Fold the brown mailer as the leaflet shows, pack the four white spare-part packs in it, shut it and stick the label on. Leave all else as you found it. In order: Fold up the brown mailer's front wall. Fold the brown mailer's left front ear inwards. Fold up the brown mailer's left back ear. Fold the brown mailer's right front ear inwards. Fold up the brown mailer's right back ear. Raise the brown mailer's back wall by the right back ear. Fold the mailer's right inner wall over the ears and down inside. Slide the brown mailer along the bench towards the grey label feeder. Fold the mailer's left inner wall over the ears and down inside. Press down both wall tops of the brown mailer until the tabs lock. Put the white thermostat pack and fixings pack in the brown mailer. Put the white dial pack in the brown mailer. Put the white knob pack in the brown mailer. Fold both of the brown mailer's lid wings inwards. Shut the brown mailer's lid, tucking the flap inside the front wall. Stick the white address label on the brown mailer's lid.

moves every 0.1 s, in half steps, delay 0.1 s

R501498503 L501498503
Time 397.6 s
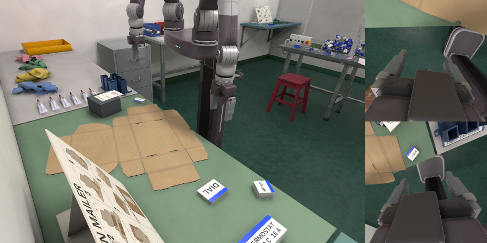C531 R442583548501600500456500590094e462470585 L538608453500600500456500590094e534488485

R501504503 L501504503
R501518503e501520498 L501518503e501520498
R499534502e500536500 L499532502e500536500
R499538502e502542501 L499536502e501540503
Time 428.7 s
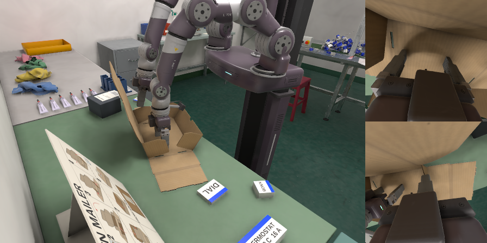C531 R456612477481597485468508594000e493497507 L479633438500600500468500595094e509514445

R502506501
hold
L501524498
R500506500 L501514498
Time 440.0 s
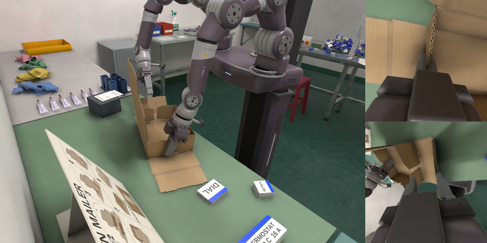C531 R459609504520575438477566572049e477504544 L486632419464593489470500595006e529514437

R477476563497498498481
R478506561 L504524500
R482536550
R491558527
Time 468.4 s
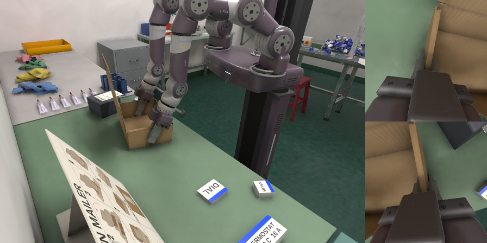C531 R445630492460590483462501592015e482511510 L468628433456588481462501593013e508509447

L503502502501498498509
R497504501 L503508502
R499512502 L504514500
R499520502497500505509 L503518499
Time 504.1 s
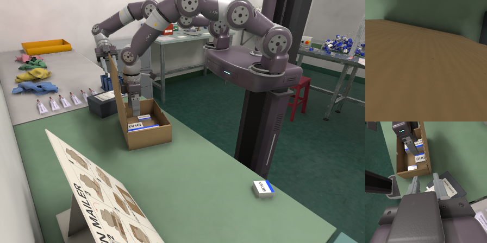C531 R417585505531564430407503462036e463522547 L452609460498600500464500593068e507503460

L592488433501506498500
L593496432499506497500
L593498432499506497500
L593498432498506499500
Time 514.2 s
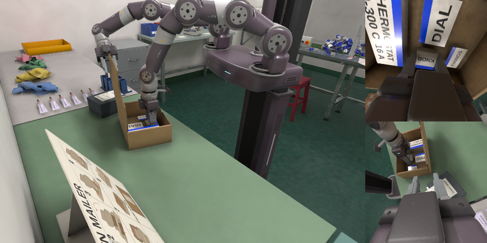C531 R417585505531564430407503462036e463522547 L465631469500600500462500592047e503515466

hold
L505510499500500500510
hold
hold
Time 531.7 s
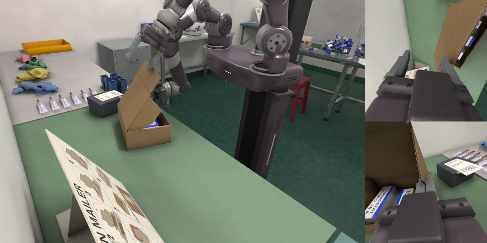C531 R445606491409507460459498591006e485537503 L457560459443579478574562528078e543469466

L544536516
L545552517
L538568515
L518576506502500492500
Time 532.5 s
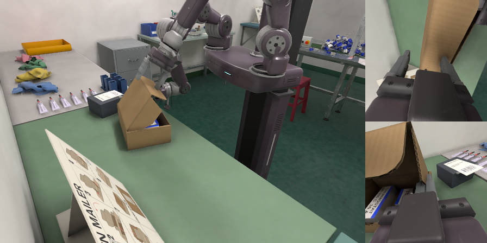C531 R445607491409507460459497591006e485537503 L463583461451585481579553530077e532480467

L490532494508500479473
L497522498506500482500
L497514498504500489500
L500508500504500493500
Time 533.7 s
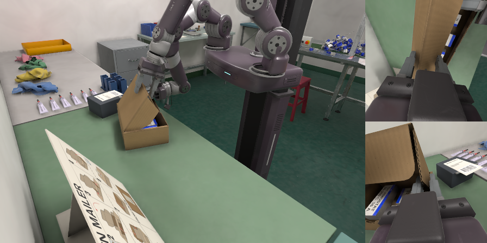C531 R445606491409508460459498591020e485537503 L461590460465593487587538533051e523481465

hold
R517498507501500494500
R548494521506500482500
R560492540511500474500
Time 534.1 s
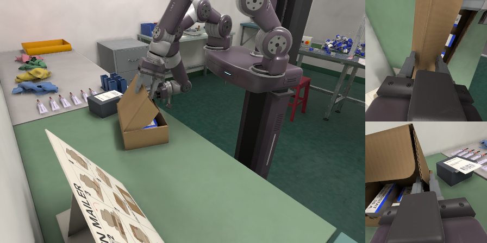C531 R450606493409513460459498591020e487534502 L460590460465593487587538533051e523481465

R547490558511500469500
R520490577510500467500
R493490591511500465500
R474492592512500468500 L503506499498500503500
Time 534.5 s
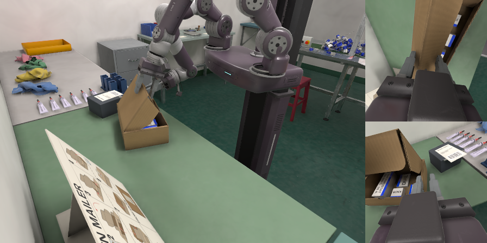C531 R455605508416538462459501591020e479520518 L461590460465593487587538533051e522481465

R466494582511500469500 L507512500494502510500
R466498566505500471520 L511516502493504517496
R476498541492504474500 L514518504494504522500
R482500519478508478500 L518522506494504522500
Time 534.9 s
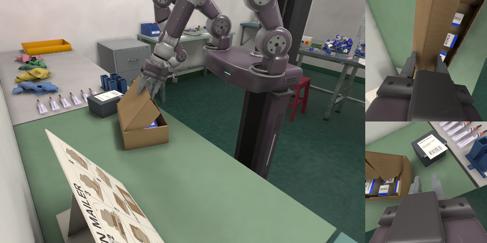C531 R448604523426556463461508592040e475506542 L462593461454587483582549529047e528486467

R483502509472510481500 L522530506493502519500
R480504507469512482500 L525538508494500515495e530544508
R478506506470512480500 L527540509498500508500
R479506504472510481500 L524538507
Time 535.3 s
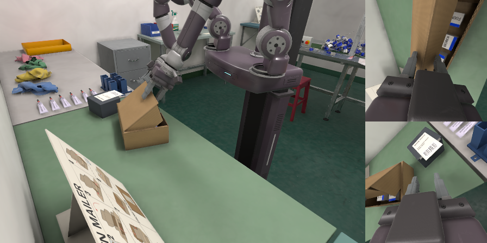C531 R444606524430557457471533590040e475505550 L466600462444581481576559526043e535495468

R477504503471510483500 L520534505
R478506501469512482500 L519528504502500492500
R477506500470512480500 L519518504505500480500
R477506500472510481500 L520508505508500475514
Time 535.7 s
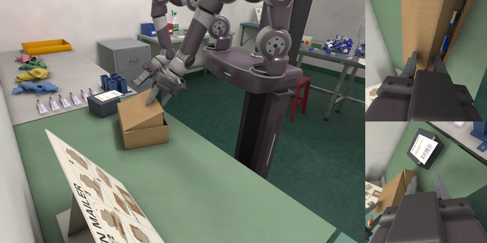C531 R438607525434556450485556582040e473507554 L470606464449584482580554527044e533497469

R479506500471510483500 L522508506
R479506500471510483500 L518508506503500495516
R479506500469510482500 L514510504
R479506500470510480500 L507510500
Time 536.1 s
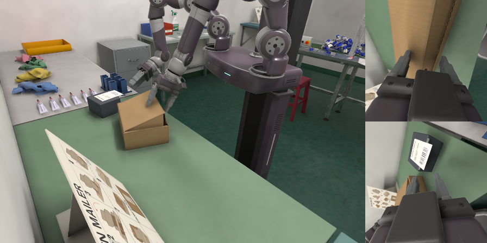C531 R433609525437552442499574567040e471511558 L473608465455588485583547529074e531496469

R477508500472512481500 L509518501
R477508500472512481500 L509524501
R477506500471510483500 L509526501
R477504500471510483500 L507524500
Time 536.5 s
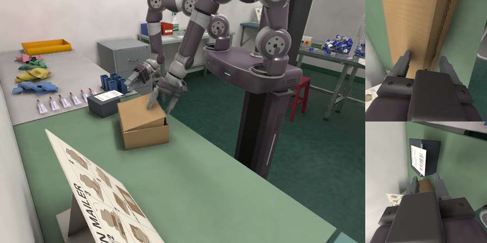C531 R428611525439547436516586549040e469516561 L474612465455588485583547529074e531500469

R478506499470512480500
R482506499475510483500
R491502499486506492500
hold
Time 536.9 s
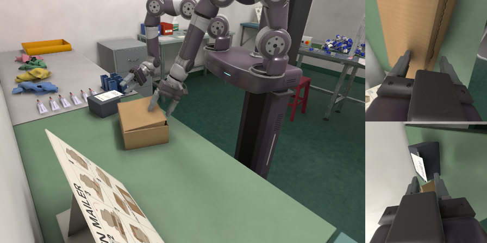C531 R423613525440543433528590532040e467520563 L474614465455588485583547529074e531501469

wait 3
R501498498
hold
R501498498
hold
hold
R487504483 L505510499
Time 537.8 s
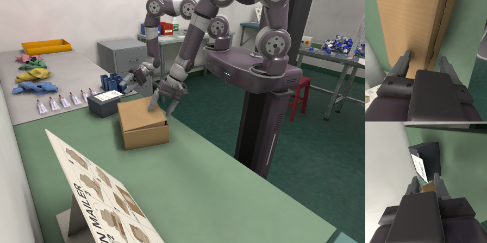C531 R423613525439542433528591532040e467520563 L474614465455588485583547528074e531501469

R471512469 L505520499
R468510463 L505526499
R472502465500500500500 L504522498
R484496477 L498512496
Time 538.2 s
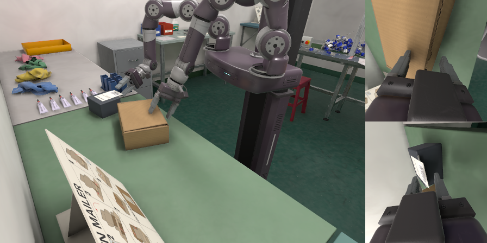C531 R417615519439542433528591532040e465523556 L474618465455588485583547528074e531505469

R496494491500500500460 L490502494500500500484
R501492498 L486498492
L494502494501500498486
hold
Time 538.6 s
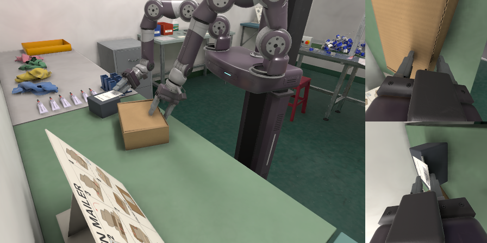C531 R415613517439541432527591531001e465522555 L472617464454588484583548528050e530505469

L499508497
hold
hold
R508482507502504497500 L502492497
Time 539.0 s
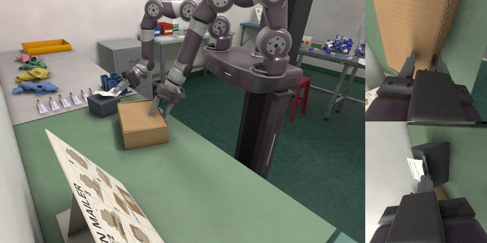C531 R415613517439541432527591531000e465523555 L472617464454588485583548528049e529505469

R514462513502508497500 L504474498
R515446514501510498500 L506442501
R519444511501510498500 L511422502503498499500
R517430503501510498500 L503424495510496499500
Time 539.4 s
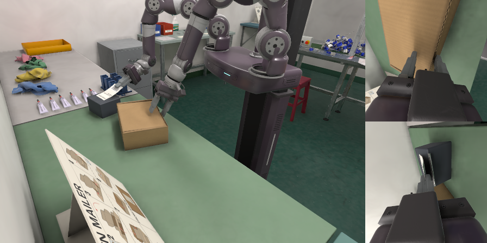C531 R418605520436543436531590530000e469512555 L472609465455588485583547529046e532495469

R515424486501512498500 L489444482520496498460
R524434454501516498500 L475468472530494497460
R538452427504520498500 L467488465535490495463
R547474412504520498500e530464397 L464494463537490496500
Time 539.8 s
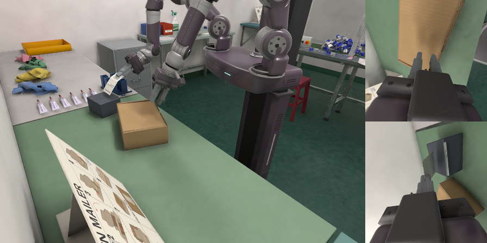C531 R423591514430545444535590527000e476497544 L469600461457590498583540539002e530489460

R552488410501518498500e527482391 L466496464539490497500e483502469
R558498413501516498500 L465494465539490497500
R563500416503516499500e524500440 L466496466539490497500e468522440
R568500419503518499500e563496388 L465494465538490499500e480512467
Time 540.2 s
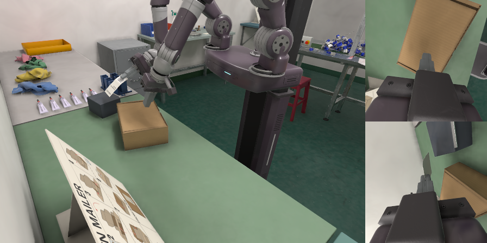C531 R434589495425547454540588524000e484494521 L461599453460589521580523555000e524492448

R572502419504520498500 L463496464538490499500
R577504424504520498500 L466496464539492497500
R574506429503518499500 L468496467536492498500
R565514441501514498500 L481498482522494499500
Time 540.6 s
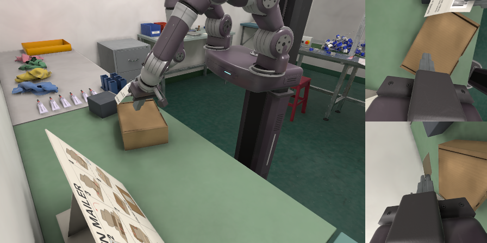C531 R449590477420549465545587519000e502494499 L453599445460581542577504564000e519501437

R552520454501512498500
R529514478
R510504494
L501498503
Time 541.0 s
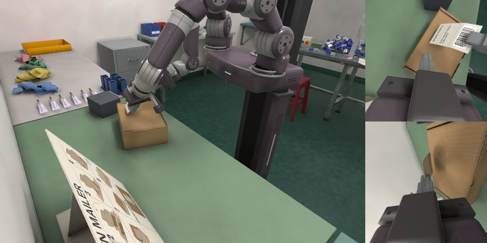C531 R458593469418550471547587517000e510497491 L452599443460579547575500566000e518502435

hold
hold
R501498503
R500498504 L501496503
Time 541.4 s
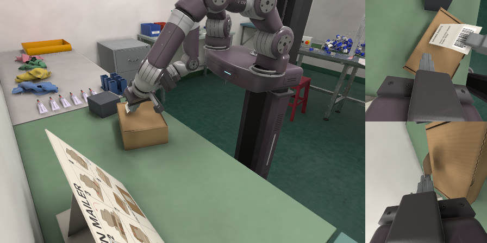C531 R458594469418550471547587517000e510497491 L452599443459579546575500566000e518502435

R499498506 L500496504
hold
hold
hold
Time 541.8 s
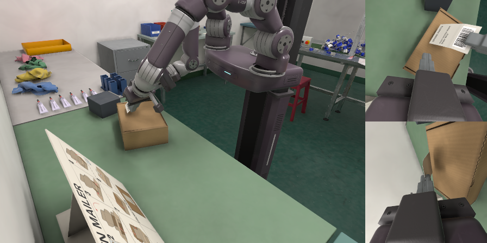C531 R458593469418550471547587517000e510497491 L452598444459579546575500566000e518502435

R499512497
R495524493500502500500
R497530494
R504530498 L499500506
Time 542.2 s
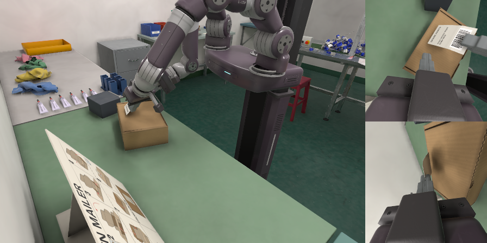C531 R457596468418550472547587516000e509499490 L452598444459579546575500566000e518502435

R512528503 L491508532
R516526505 L481516561
R515528506 L474520580
R514530508 L472524583
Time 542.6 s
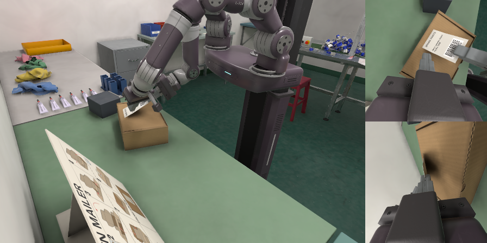C531 R459603468418550472547587516000e509507486 L448601452460579546575500566000e515504441

R510530506 L481532561
R509528505 L492538534
R506516501 L498542515
L502538504
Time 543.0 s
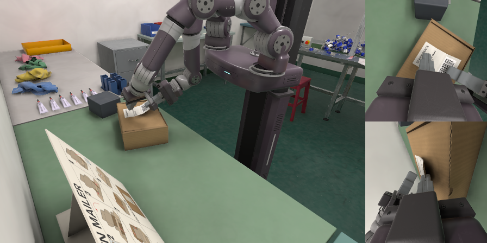C531 R461610469418550472547587516000e509513484 L445609463460579546576500566000e511511446

R502496501 L502522501
R500492500500498500514
R500492500
R502490501
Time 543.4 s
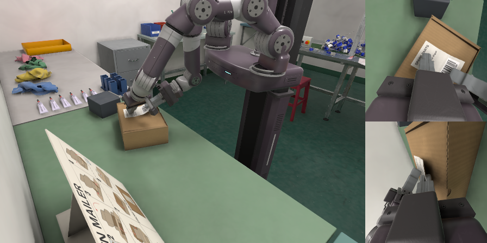C531 R461610469418550472547587516014e509513484 L445612463459578547576501566000e510512446

R513486505
R526482511
R531478514
R528476519500502500526 L503506499
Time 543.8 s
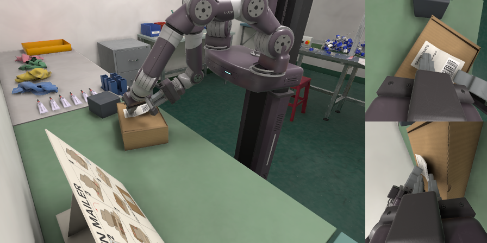C531 R465606470418550471547587517014e513509484 L445612463459578547576501566000e510513446

R509476536 L506488501
R488476560500500500500 L510468503
R473474579 L521468508
R468472588 L534488513
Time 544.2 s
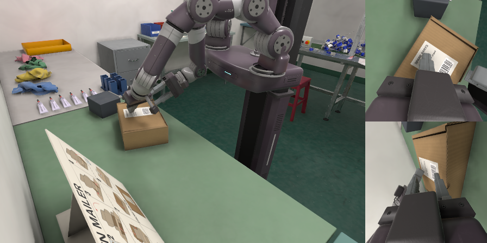C531 R465601480418550472547587517040e508504490 L446608463459579546575500566000e513508446

R463472592 L538500515
R461472591 L534506513
R462474589498502499500 L521520508
R463474587 L507532504
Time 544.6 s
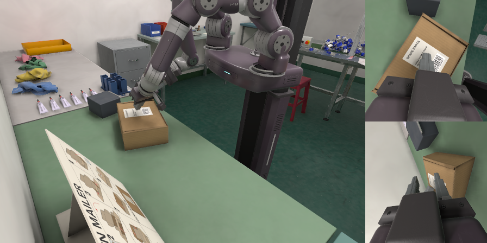C531 R457596499418550472547587517040e492500508 L453609466459579546575500566000e515507447

R467476576e459478601 L502528501
R476482558e478482582 L502510501
R486492531 L506488501
R495496509 L511466504
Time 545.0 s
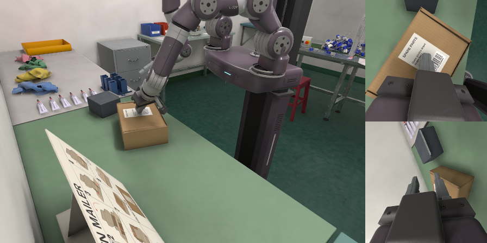C531 R451591514418550472548587516040e486496525 L453612466459579546575501566000e515508447

L522468506
L540488512
L544500516
L538506515
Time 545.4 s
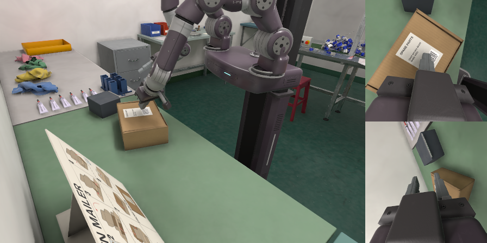C531 R450591514418550472548586516040e486495525 L459608468459579546575500566000e519503449

L523522509
L511536502
L504530500
L501508498
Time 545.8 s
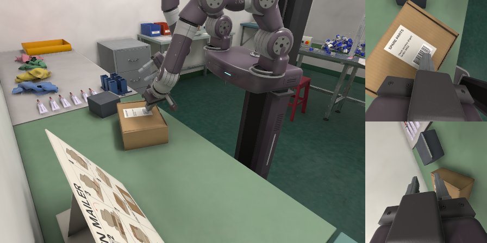C531 R450591514418550472548586516040e486495525 L463612470459578547576500565000e519506449

L503484499
L506456494
L515442470
L534450446
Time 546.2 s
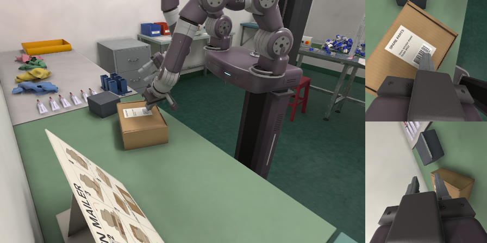C531 R450592514418550472548586516040e486495525 L463607468459579546575500566000e522500448

L540462431
L544468424500500500540
L544466424
L542460427
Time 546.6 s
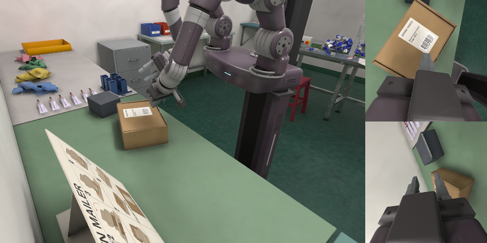C531 R450591514418550472548586516040e486495525 L472599453459579546575501566025e529493439

L535462440
L530468453
L519480472
hold
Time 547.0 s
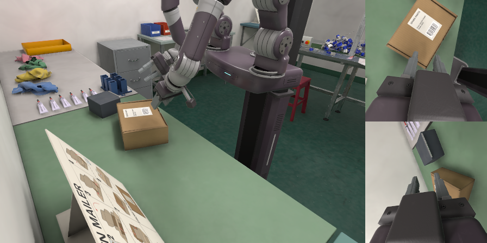C531 R450591514418550472548586516040e486495525 L478592442459579546575501566040e534489434

hold
hold
hold
hold
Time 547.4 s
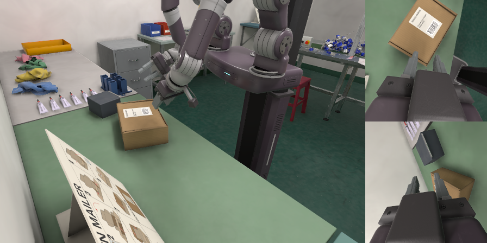C531 R450591514418550472548586516040e486495525 L479591441459579546575500566040e535488434

hold
hold
R503500499
hold
R502498501
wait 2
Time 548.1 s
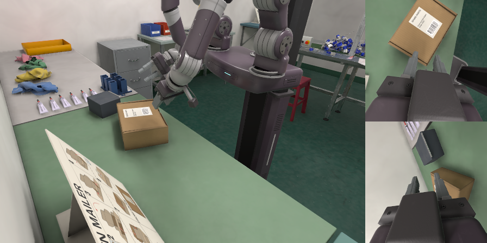C531 R450591514418550472548586516040e486496525 L479591441459579546575500566040e535488434

hold
hold
hold
hold
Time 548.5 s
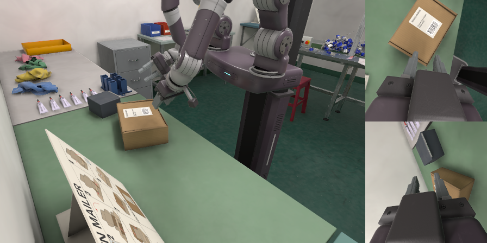C531 R450591514418550472548586516040e486496525 L479591441459579546575500566040e535488434

hold
hold
hold
hold
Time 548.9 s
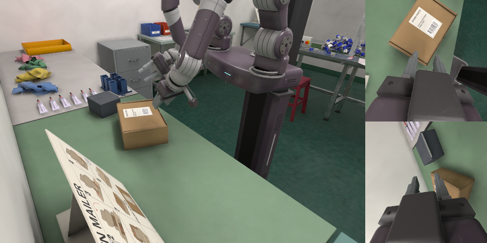C531 R450591514418550472548586516040e486496525 L479591441459579546575500566040e535488434

done
